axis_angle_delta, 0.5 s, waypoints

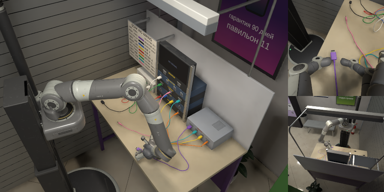R 451 -126 31, -23 68 -69, 89 44 14, 24, tips 0 -25 158, 30 125 157, 0 23 160, -30 122 159. Camera 146 -994 1338, 25 68 -69, 94 -35 0

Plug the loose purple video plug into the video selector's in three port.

position: -0.6 0.7 -1.4; rotation: 0.09 -0.44 0.89 1.6; gripper: 2.4; thumb: 0.0 0.1 0.0; middle: 0.0 0.0 0.0; ring: 0.0 0.3 -0.3
